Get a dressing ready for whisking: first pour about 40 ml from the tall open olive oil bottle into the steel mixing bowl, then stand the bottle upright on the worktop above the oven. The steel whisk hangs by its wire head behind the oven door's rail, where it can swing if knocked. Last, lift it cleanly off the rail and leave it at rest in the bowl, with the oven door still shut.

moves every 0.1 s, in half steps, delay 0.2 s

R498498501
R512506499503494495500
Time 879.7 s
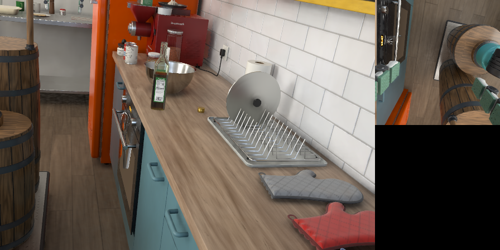C521 R378552676500600500404500473116

R531516494507486487500
R554530488511474479500
R575540485512464470500
R585546482510460461500
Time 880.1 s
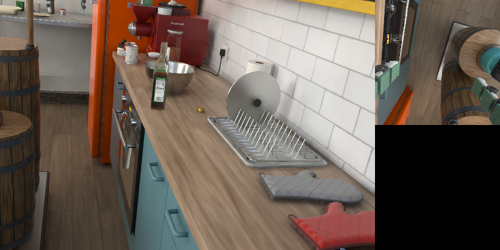C521 R387557674511599507409513459116

R588548479507458457500
R588546479500460454500
R588546479495462451500
R586546481489462450500
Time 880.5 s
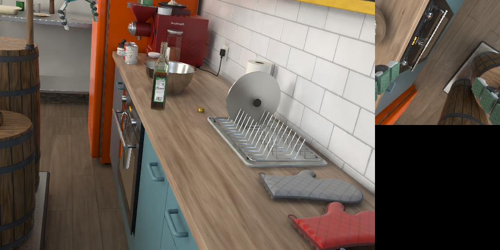C521 R403566671533593517430536438116

R585546479485464451500
R584544480480466452500
R584544480477470452500
R585544482475472451500
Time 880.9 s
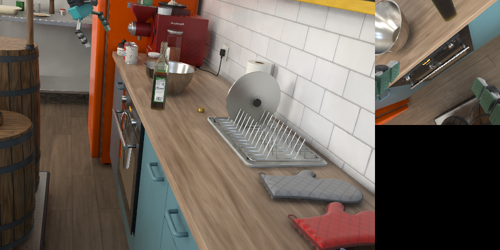C521 R422576666558578522465548419116

R585544479470474452500
R584544480466478453500
R584544480464482454500
R581542480463486456500
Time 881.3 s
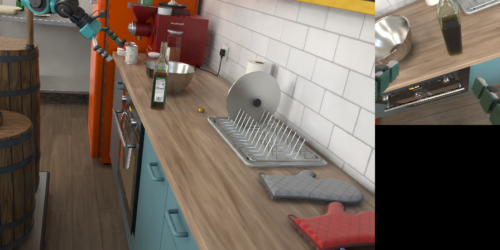C521 R441586662578559521498535406116

R576540481461488460500
R563534484467492467500
R547526489474496477500
R526514495485498487500
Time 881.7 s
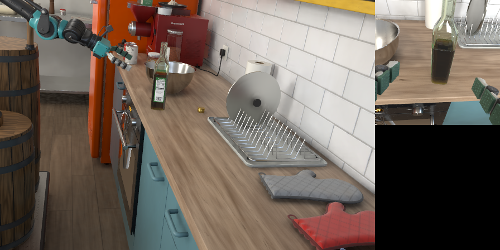C521 R457595658591539516514508401116

hold
hold
hold
hold
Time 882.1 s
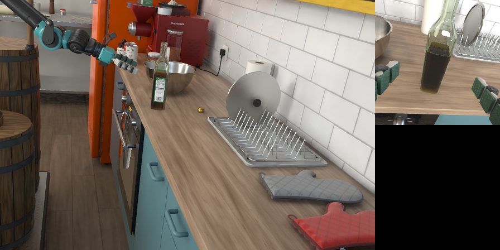C521 R461597657593534514515500401116

hold
R497496502
R497494502
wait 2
R501500502500500500482
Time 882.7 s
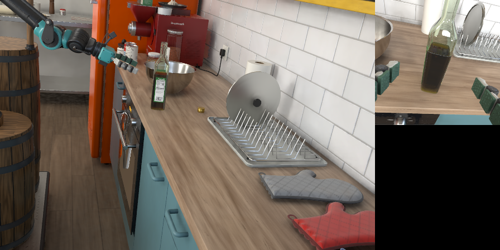C521 R461597657593534514515500401116

R517506502500502500500
R535512506
R555518508499502498500
R565522508500504500500
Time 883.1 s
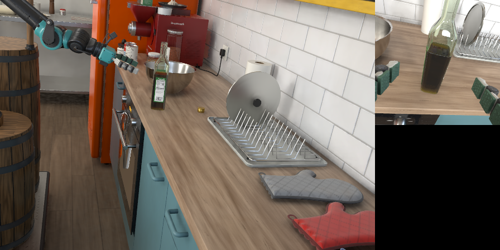C521 R464599658593534513514500401116

R567524508500504500500
R564524511
R553520509500502500500
R539512505
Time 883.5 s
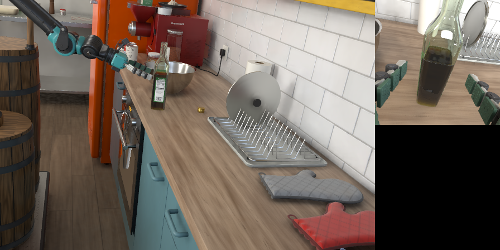C521 R477604659593534511512500401098

R520504502500502500500
hold
hold
hold
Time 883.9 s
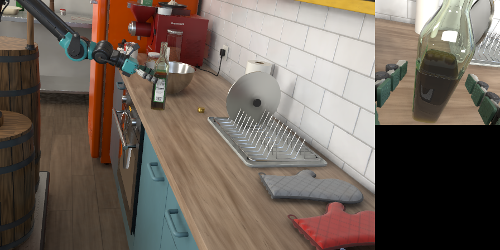C521 R485607660593534510511500401098

R497496500500500500460
R497496500500500500460
R497498500500500500460
hold
R497496502
R497496502500500500460
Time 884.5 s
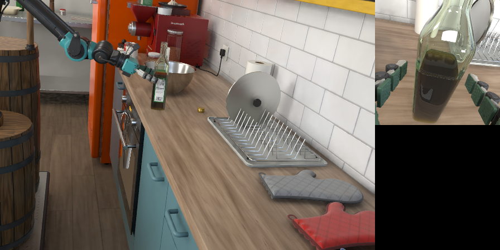C521 R485607660593534510511500401097

R497496500500500500460
R497496500500500500460
R497496500499500498460
R497496500499500498490
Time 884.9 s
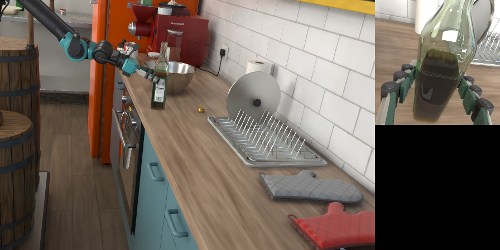C521 R485607660593534510511500401061

R497496500500500500490
R497496500500500500490
hold
hold
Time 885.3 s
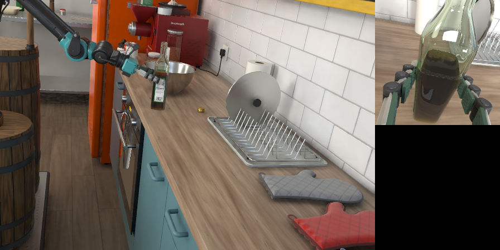C521 R485607660593534510511500401061

hold
hold
hold
hold
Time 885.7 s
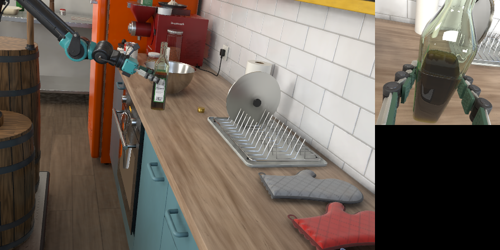C521 R485607660593534510511500401061

hold
R496496498
hold
hold
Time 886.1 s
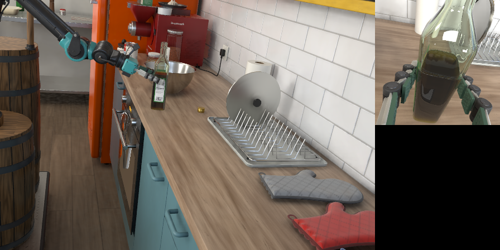C521 R485607660593534510511500401061

hold
R497482500
R497470500
R498460507493500501500
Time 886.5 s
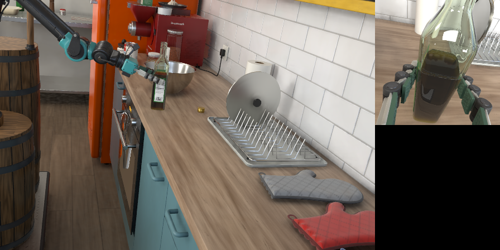C521 R484606660593534510511500401061

R497456512486500501500
R498458520478498502500
R500464523474498503500
R502468529468498505500
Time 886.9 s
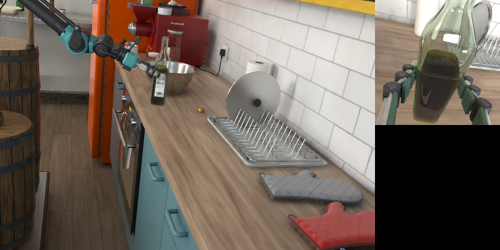C521 R485599661593537507511493401061

R501470534462498507500
R501476537457498506500
R501484540454498506500
R502490542452498507500
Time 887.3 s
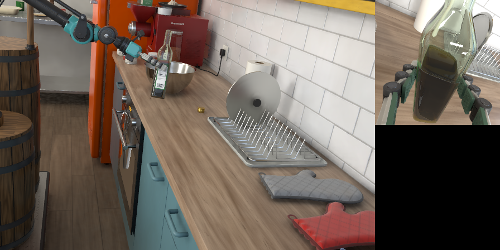C521 R485594668590543498513468406061

R502492542451498508500
R504494540451498508500
R504494540451498508500
R502494542451496508500
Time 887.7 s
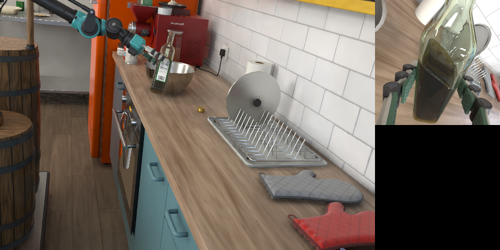C521 R486592676588545482517437424061

R502494542451496508500
R502494539453498509500
R501496534458498508500
R502496529465498507500
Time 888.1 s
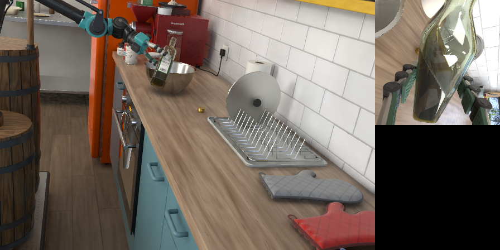C521 R488592685585541468523415453061

R501494524471498505500
R499494518477498503500
R498494514482500504500
R499494508488500501500
